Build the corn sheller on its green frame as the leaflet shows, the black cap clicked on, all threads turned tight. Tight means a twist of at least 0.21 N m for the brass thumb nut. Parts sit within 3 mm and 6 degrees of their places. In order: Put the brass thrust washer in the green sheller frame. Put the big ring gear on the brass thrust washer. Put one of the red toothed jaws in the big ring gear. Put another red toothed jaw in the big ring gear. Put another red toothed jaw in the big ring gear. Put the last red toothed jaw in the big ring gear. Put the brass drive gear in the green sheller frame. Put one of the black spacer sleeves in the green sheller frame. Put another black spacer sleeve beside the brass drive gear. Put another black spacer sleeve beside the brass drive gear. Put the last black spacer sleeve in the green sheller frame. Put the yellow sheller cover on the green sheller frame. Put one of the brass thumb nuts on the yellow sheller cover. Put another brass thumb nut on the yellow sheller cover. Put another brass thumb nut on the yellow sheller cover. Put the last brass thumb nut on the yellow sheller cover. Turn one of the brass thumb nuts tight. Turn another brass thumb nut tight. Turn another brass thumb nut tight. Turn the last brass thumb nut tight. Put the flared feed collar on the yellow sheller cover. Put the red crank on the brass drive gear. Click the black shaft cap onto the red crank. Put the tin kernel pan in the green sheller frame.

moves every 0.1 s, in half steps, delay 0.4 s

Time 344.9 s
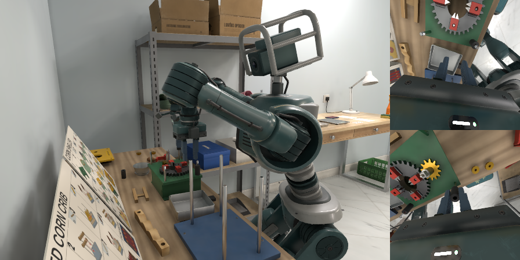C513 R480583522501600500483500599018e526519580 L494578463500600500591500542030e494508390

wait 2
R500500500
R500496500
R499494502
R496496502
R496500502
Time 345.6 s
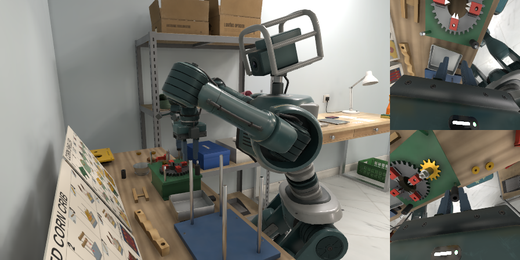C513 R480583522501600500483500599018e526519580 L494578463500600500591500542030e494508390

R496504502
R496508502
R496510502
hold
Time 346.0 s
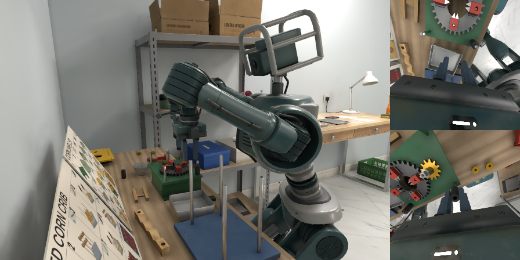C513 R480583522501600500483501599018e526519580 L494578463500600500591500542030e494508390

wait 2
R496500502
R496496502
R495494501
R494496499
hold
R493502500
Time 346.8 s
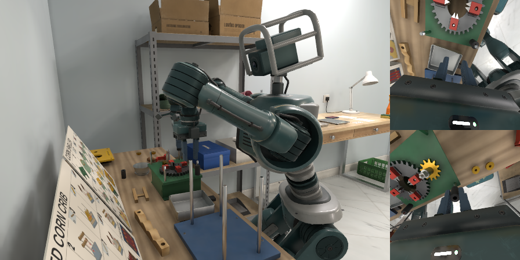C513 R480583522501600500483501599018e526520580 L494578463500600500591500542030e494508390

R493506500
R493508500
R493508500
hold
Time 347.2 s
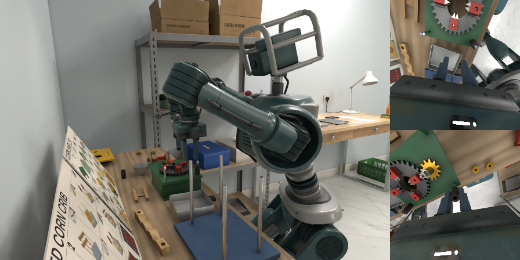C513 R480583522502600500483500599018e526519580 L494578463500600500591500542030e494508390

hold
hold
R493506500
R493508500
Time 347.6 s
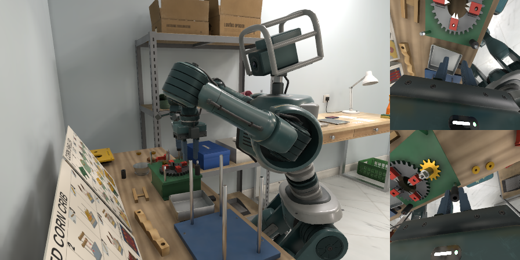C513 R480584522502600500483500599018e525520580 L494578463500600500591501542030e494508390

R493508500
hold
hold
hold
R493522500
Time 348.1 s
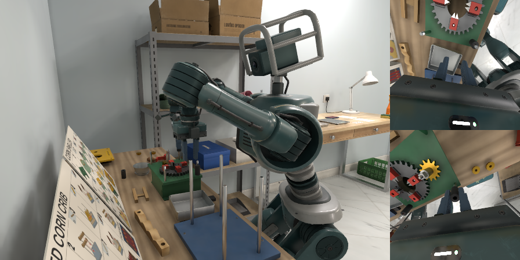C513 R480584522502600500483500599018e525520580 L494578463500600500591501542030e494508390

R493542500
R496544500
R495534501e495506497
R495526501
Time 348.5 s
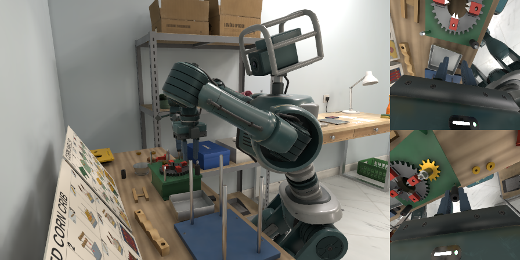C513 R480585522501600500483500599018e525520580 L494578463500600500591501542030e494508390

R495518501499500502512
hold
hold
R498502499
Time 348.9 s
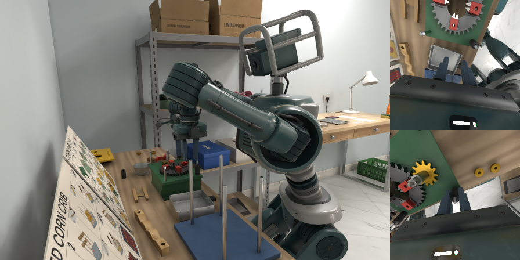C513 R480593522501600500483500599018e524523580 L494578463500600500591500542030e494508390

R501496498
R500470500
R496440500
R473430495501500503500
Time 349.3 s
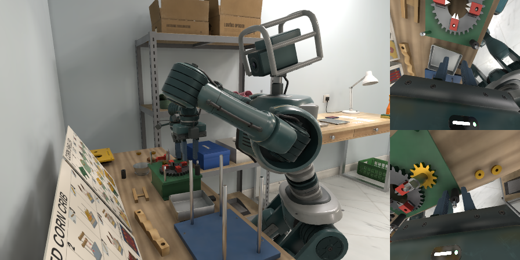C513 R479595522501600499483501599030e524523580 L493578463500600500591500542030e494508390

R443440490501500503500
R415464487500502504500
R398490484499502506503e452494451
R391502484499500509500
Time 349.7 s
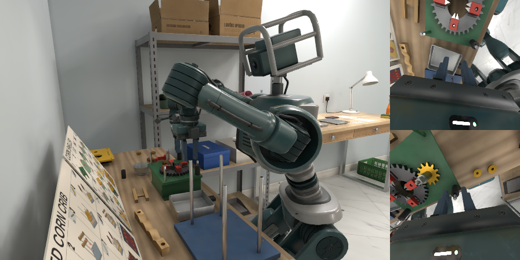C513 R478588522500600499483501599030e525521580 L494578463500600500591500542030e494508390

R391504484498500511500
R393512485498500511500
R393522485498502511500
R400542485499502509500
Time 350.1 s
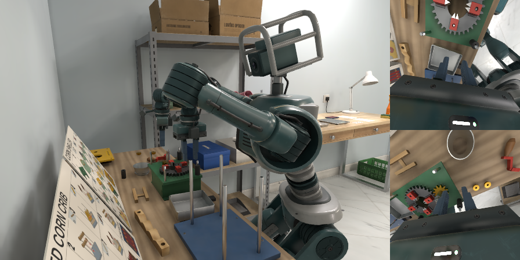C513 R458580519496600499484501599033e517518572 L494578463500600500591500542030e494508390

R409558485499500509500
R421564488499500509500
R433562491499500509500
R455546494500500507500
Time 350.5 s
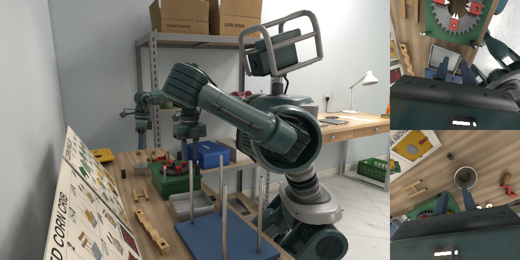C513 R435583515490599498485501599033e506522558 L494578463500600500591501542030e494508390

R473528498
R487512499500500504500
hold
hold
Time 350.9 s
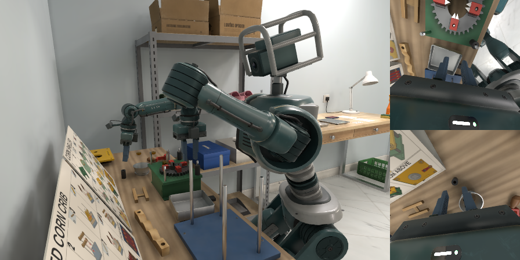C513 R420596513485599497485501599033e497533545 L494578463500600500591500542030e494508390

hold
hold
R497520501
R496540500503502499500
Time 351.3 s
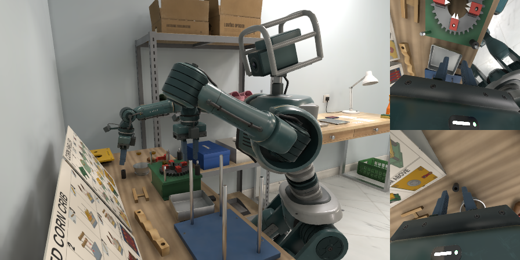C513 R417599512483599497485501599033e496536542 L494578463500600500591500542030e494508390

R497550498
R499548497
R500540500
R500532500
R500516500
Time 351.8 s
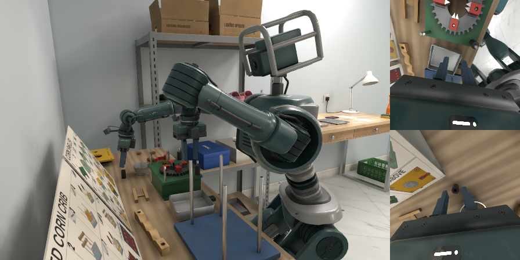C513 R417603512483599498485500599033e495538541 L494578463500600500591500542030e494508390

hold
hold
R500500500500500500467
R500500500
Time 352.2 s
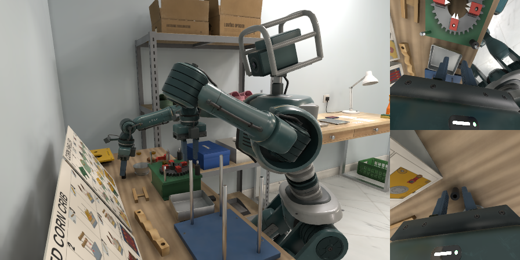C513 R417612512483599498486500599033e494543540 L494578463500600500591500542030e494508390

hold
hold
hold
hold
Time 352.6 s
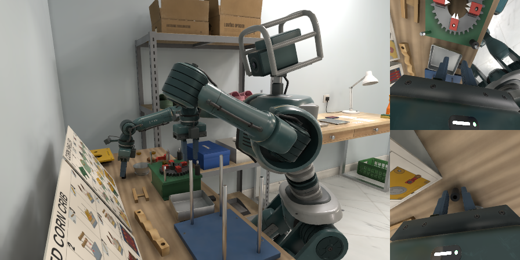C513 R417612512483599498486500599026e494543540 L494578463500600500591500542030e494508390

R504468500
R513436498
R538420495e518438541
R562422493e529430557
R575422491e537432559
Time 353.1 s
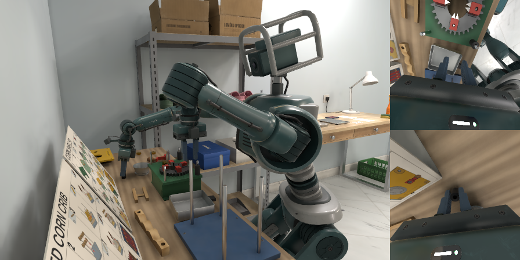C513 R417612512484599498486499599019e494543540 L494578463500600500591500542030e494508390

R578424490e539438551
R578424490499498497500
R578426490
R573440490
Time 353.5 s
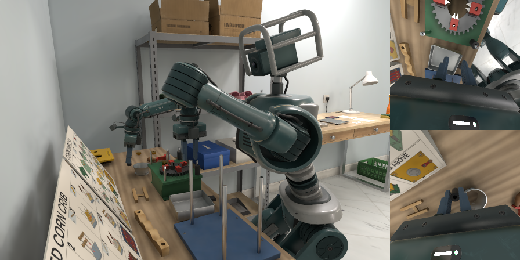C513 R426595511482598498486499599019e498531549 L494578463500600500591500542030e494508390

R561460492
R535488495
R510512499
R501518498
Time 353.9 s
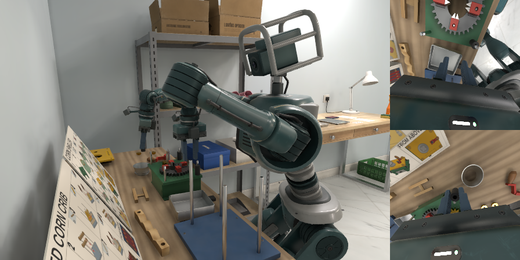C513 R443578509483598498485499599019e507519559 L494578463500600500591500542030e494508390

hold
R500500500
hold
hold
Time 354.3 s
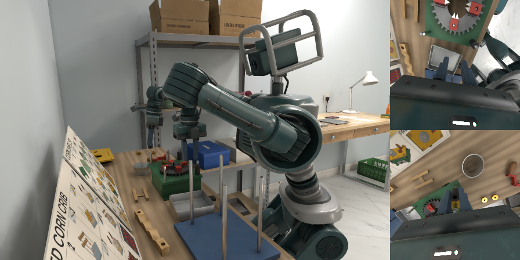C513 R449577508484599498485500599019e511516563 L494578463500600500591500542030e494508390

R500504500
R498508499
R498512499
R500514500
R500518500502498501500
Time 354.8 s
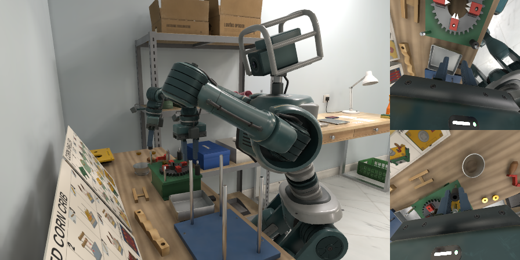C513 R449577508483599498485500599019e511516563 L494578463500600500591500542030e494508390

R500520500
R500522500500500500500
R500520500
hold
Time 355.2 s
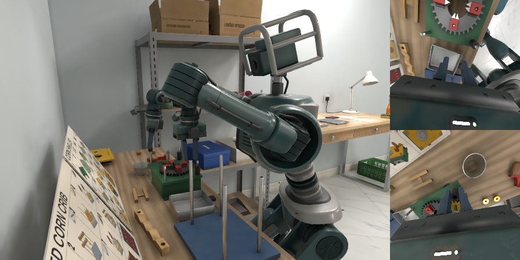C513 R449580508483599498485499599019e510517563 L494578463500600500591500542030e494508390

R500504500
hold
R500500500
hold
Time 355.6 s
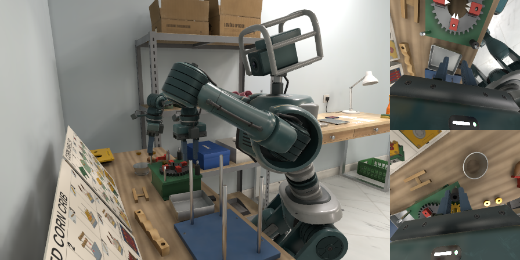C513 R449584508483599498484499599019e510519563 L494578463500600500591500542030e494508390

hold
R500520500 L500472500
R500540500 L500440500e519474495
R500544500 L500418500e524466495
R500534500 L502410501e524466495
R500524500 L500418500
R500516500500500500511 L500436500
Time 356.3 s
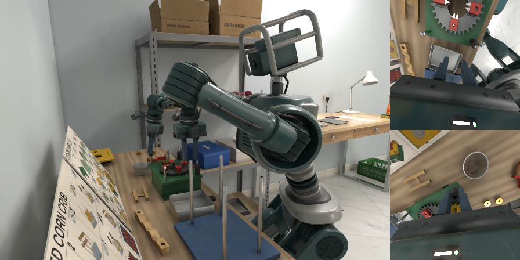C513 R449586508483599498484499599019e509520563 L494576463500600500591500542030e494507389

R500508500 L500464500
hold
hold
R500496500
